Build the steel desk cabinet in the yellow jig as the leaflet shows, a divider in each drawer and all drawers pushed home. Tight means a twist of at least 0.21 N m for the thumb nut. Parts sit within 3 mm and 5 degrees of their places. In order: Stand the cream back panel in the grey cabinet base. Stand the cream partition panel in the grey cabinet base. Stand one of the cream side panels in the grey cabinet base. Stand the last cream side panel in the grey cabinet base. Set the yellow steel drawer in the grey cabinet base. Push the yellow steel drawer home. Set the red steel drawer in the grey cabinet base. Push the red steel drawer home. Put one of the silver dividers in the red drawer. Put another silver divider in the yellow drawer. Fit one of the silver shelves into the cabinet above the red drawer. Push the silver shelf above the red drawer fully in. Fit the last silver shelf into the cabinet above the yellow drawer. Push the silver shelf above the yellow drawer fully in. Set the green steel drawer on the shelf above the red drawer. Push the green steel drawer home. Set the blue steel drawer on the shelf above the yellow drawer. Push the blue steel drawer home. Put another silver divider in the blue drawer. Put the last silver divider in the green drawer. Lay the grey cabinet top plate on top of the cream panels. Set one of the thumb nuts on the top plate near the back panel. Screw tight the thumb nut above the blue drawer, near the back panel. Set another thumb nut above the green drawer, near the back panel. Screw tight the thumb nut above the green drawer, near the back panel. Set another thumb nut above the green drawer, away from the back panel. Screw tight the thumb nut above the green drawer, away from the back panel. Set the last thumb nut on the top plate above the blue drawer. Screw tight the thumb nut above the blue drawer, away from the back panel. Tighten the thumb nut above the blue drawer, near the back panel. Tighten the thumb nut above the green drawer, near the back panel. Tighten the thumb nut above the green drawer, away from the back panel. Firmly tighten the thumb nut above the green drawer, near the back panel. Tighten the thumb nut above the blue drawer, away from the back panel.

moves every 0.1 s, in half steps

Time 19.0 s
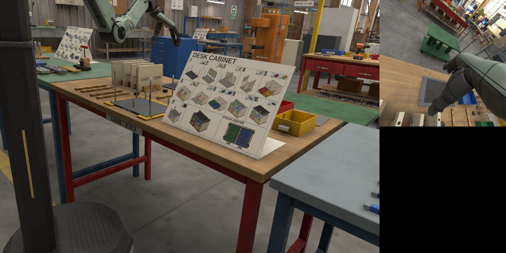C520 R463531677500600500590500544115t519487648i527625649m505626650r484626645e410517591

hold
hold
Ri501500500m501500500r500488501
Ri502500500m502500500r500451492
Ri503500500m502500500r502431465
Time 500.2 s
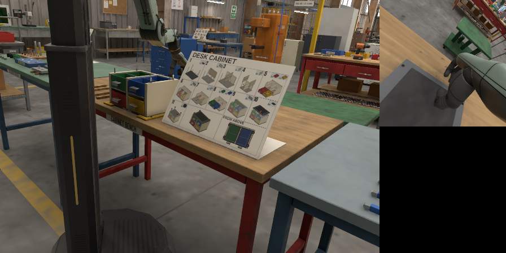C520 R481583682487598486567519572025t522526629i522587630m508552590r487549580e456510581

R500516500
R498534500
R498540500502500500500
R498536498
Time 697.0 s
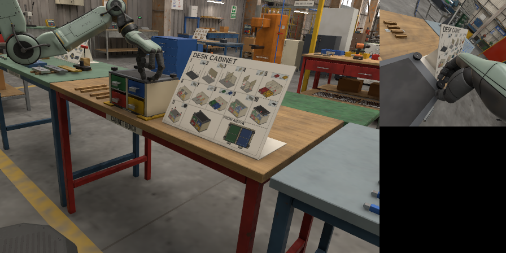C520 R463551522504600498592495462031t519528649i531577650m508578650r487548580e360530495

Rt500507500i500499500m500499500
Rt500507500m500501500
Rt500508500
Rt500508500
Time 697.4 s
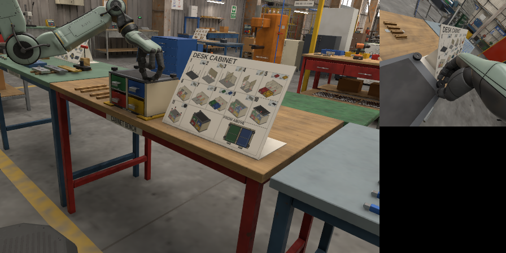C520 R463550522505600499592495462025t519533649i531577650m508578650r487548580e360530495

Rt500508499
Rt500506499
Rt502518495i498491498m500492497r500501498
Rt503532488i497484495m499485494r500500496
Rt505542481i497478492m499480491
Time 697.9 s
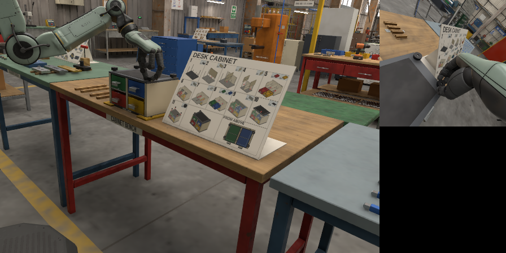C520 R462551522505600498592495462018t519538649i531575650m508576650r487548577e360530495

Rr500500496
R504506497m499481491r500500497
Rr500500497
Rr500501497
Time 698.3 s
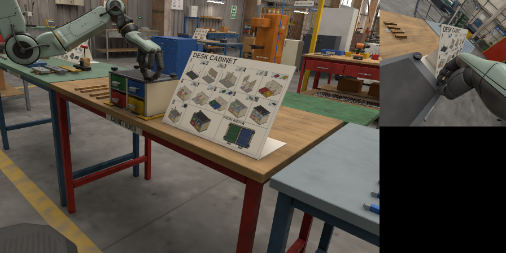C520 R462551522505600498592495462017t519539649i532574650m507575649r487548573e360530495

hold
R504506497500504500500r500501497
R504506499500526500500
R504506499498546500500i495479492r500501497
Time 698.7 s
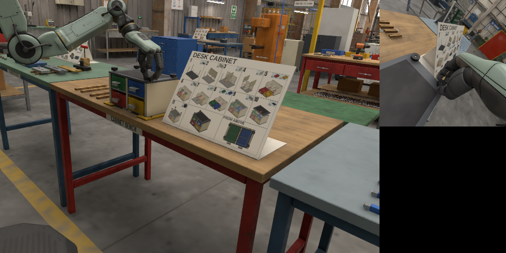C520 R462551522505600499589495454016t518540649i532574650m506575649r487550570e361529496

R504506499498550500500
R504504497498544500500
R501504494498536500500t511540482i496481492r500501499
R499504494500526500500
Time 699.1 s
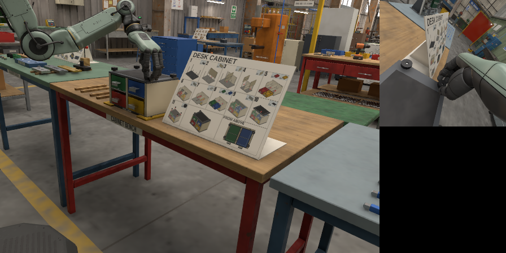C520 R463551523504600497568495427015t511540648i531572649m507576649r486551567e368527502

R499504494500514500500t515540482m500480491
hold
Rt517540482i496483493m500479491
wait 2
Rt509522494i498491497m499489496
R499502494t499500500i500499500m499500500
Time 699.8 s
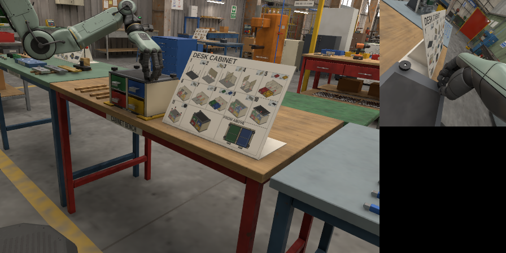C520 R463551522504600496566495425016t512539648i532572649m508577650r486551567e369526503

Ri500501500
Rt500500499m500501500
Ri499501500
Rt500500499i500501500m500501500
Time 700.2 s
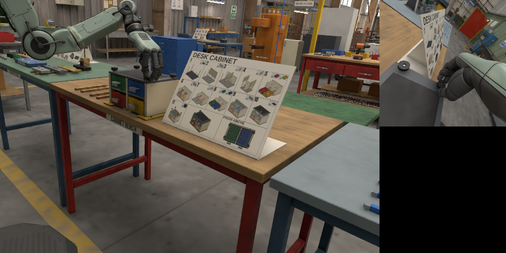C520 R463551522504600497565495424021t511536648i532574650m507578650r486551567e369526502

Rt500496500i500505500m500505500r500500501
R500500498t504491501i500510500m500508500r500498506
R500498498t507486501i499513500m501510500r500497508
R500496500t509485500m501508500r500497508
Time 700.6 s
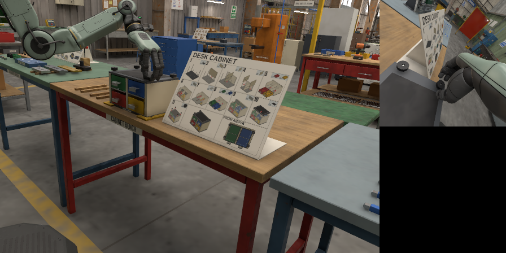C520 R463551521504600496565495424042t517526649i531586650m508588650r487549574e369526502

R500494502t507489500i499504501r500499506
R500492502t502499500m500501500r500500504
Rt499504500i500499500m500498500
Rt498505500
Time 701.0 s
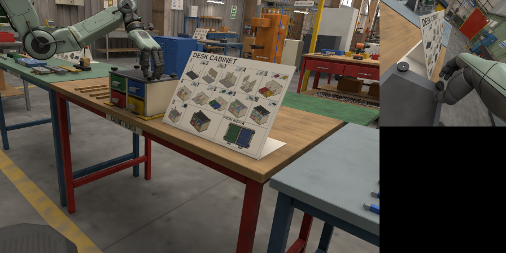C520 R463549522504600496565495424047t520522648i531587650m508589650r487548579e369526503

Rm500498500r500500501
hold
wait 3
R498498498
hold
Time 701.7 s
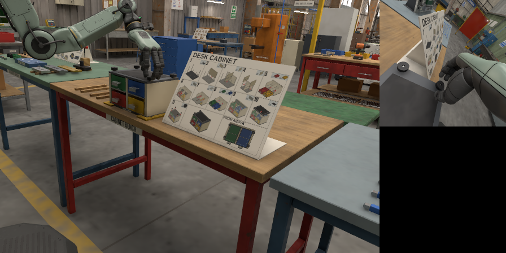C520 R463549522504600496565495424044t520524648i531587650m508588650r487548580e369526503

hold
hold
R500478500
R505458505500498502500
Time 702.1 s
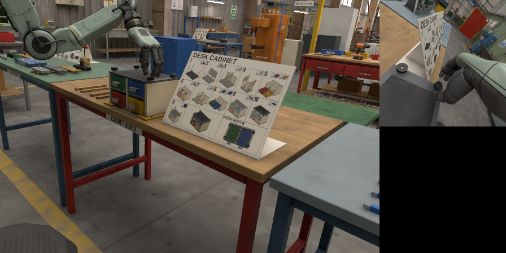C520 R463546522504600496565495424044t520524648i531587650m508588650r487548580e370526503

R525462526500484502500
R546476548500470500500
R560490566500460500500
R565500573500456500500
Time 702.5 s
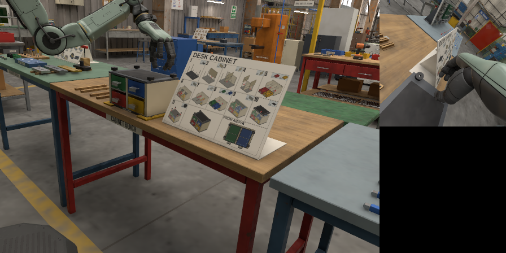C520 R473541533503600497582496442044t520524648i531587650m508588650r487548580e377522507

R560510568500458498500
R552518557502464498500
R531532535502478498500
R511540512502492498500
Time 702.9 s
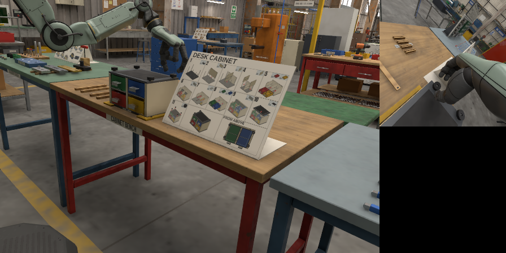C520 R483547543504600497592495461044t520524648i531587650m508588650r487548580e382519510

R500528502
hold
hold
hold
R500502500
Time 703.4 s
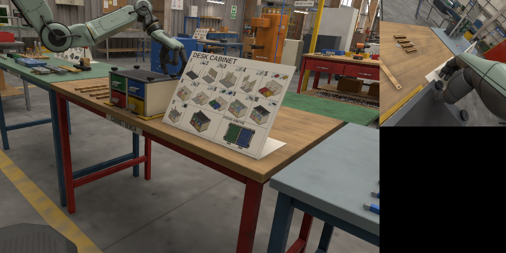C520 R483549543505600498592495461044t520524648i531587650m508588650r487548580e381520510

hold
hold
hold
R500508500t500502500i500496500m500496500
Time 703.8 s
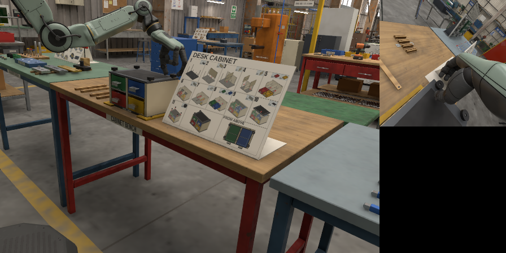C520 R483549543505600498592495461044t520524648i531587650m508588650r487548580e380520510

R502514500t500504500i500495500m500495500
R502510500i500495500m500495500
Rt500504500i500495500m500495500
Rt500504500i500495500m500495500
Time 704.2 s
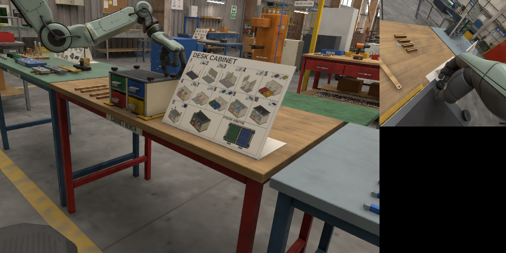C520 R483551544505600498592495462034t520527649i531580650m508581650r487548580e380520509

Rt500504500i500495500m500495500
Rt500505500i500495500m500495500
Rt500505500i500495500m500494500
Rt500505500i500494500m500494500
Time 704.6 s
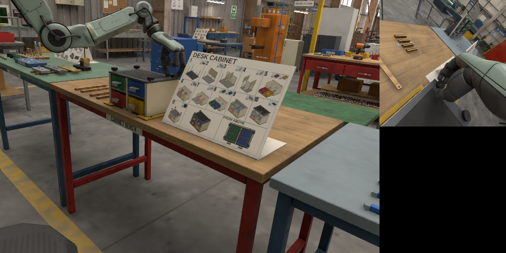C520 R483551543505600498592495462024t520532649i531575650m508574650r487548580e380520509

Rt500505500i499500500m500500499
Rt500505500m500501499
Rt500508498i499494498m500495498
Rt502522493i498485495m499486495r500501497
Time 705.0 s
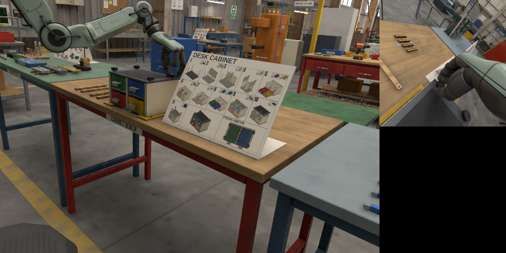C520 R483551543505600498592495462020t519535649i531574650m508574650r487548580e380520509

Rt504534486i497478492m499479491r500500496
Rt505538483i496477491m499479490
Rr500500497
Ri496479492r500500497
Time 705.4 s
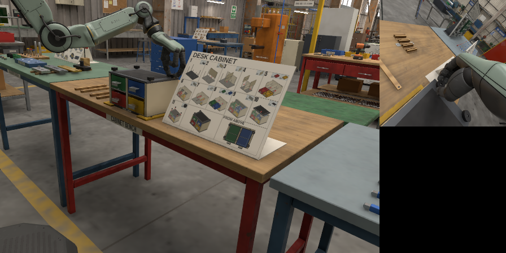C520 R483551543505600498592495461018t520536648i530572650m510572649r487548575e380520509

Rt504538484r500500497
Rr500501497
Rr500501497
R498502500500504500500
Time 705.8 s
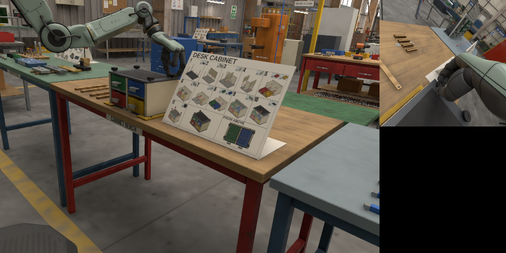C520 R483551543505600498592495462018t520536648i530572650m510572650r487549571e380520509

R498502502500524500500r500501497
R498502502500546502500
R500502502500550502500
R498502500498544500500t508538484r500502499
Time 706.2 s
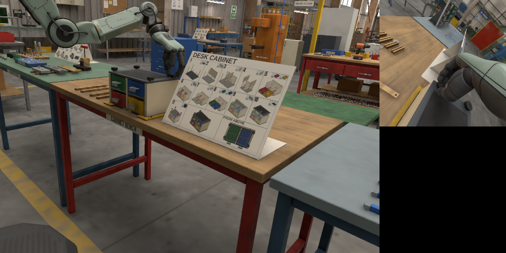C520 R484551544504600497576495435017t514536648i530571650m511574650r486550568e385516515

R498502500498536500500
R498502498500526502500t512538484i497481492m496477489
R498502498500514502500
hold
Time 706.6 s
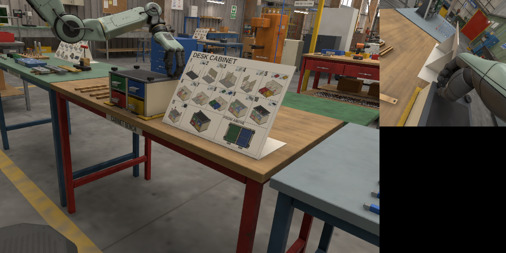C520 R484551544504600496566495425017t514536647i531571650m508574650r486552568e389512518

Rt514538484
R498502498500502500500
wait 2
Rt507520494i498490496m499489495
R498500498t499500500i500499500m500499500
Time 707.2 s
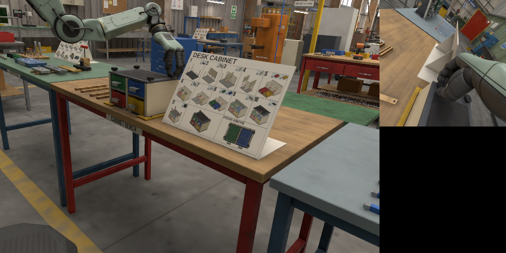C520 R483551544504600496565495425017t515536648i531571650m508573650r486552568e389512518

Rt500499500i500501500m500501500
hold
Rt501500500i499501500
Rt501499500m500501500
Rt501495500i499505500m500505500r500500501
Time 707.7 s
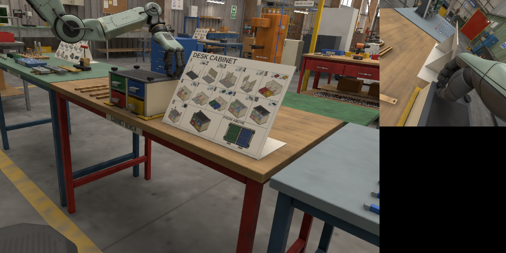C520 R483551544504600496565495424022t515534648i531574650m508575650r486552568e389512518

R500498500t503492500i499510499m500509499r500498505
R500496500t504488501i500515499m500510500r500499506
R500492500t504490501i500510500m500508500r500499506
R500492500t502497500r500499506
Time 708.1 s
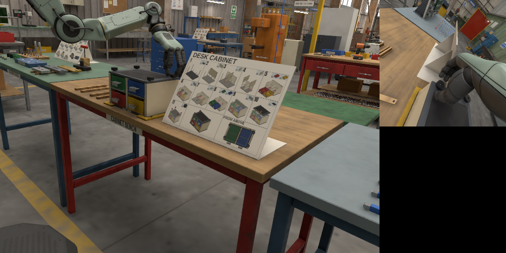C520 R483550543503600496565495424043t518524648i530587649m508585650r486551573e389512518

R500492500t501502500i500500501r500498505
Ri500499500r500498504
Rr500499502
hold
hold
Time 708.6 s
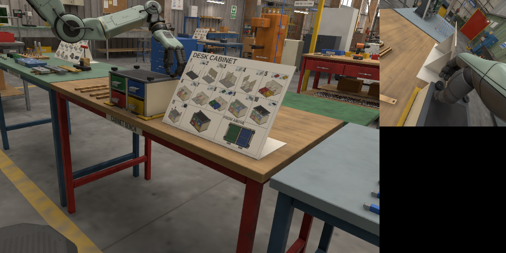C520 R483549543503600496565495424045t520524649i530588650m508588650r487548580e389512519

hold
R500502500500482500500t500503500i500497500m500496500
R500506500500466500500t500504500i500499500m500498499
R498508498500460500500t501515497i500493499m500493498r500500498
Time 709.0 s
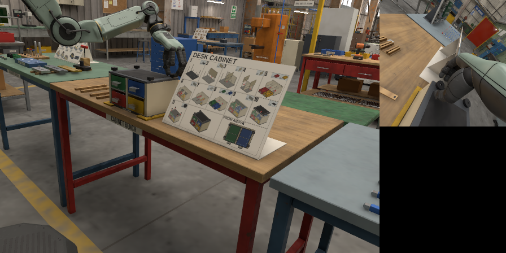C520 R483550544504600496577495436039t520528648i530586650m508585649r487548580e386515516

R498506498500460500500t500501500i500498500m500498500r500500501
R500506498502460500500t500504500i500497500m500497500r500500499
R500506500502462500500t500512498i499494499m500493499r500501497
R500504500500478500500t502527492i499487497m500487496r500500496
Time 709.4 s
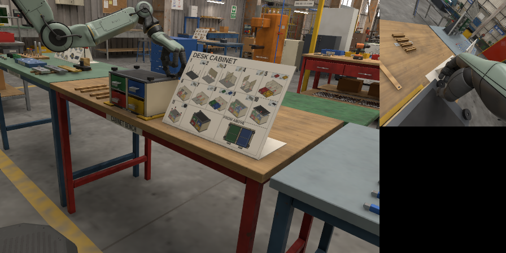C520 R483551544504600498592495461022t520537647i530578649m508578648r487549577e381520510

Rt503534486i498483494m499484493r500500496
R502500498500500498500t503532486i499486495m499487494r500500497
R504500497t503533486i498483495m500485494r500500497
Rr500501497
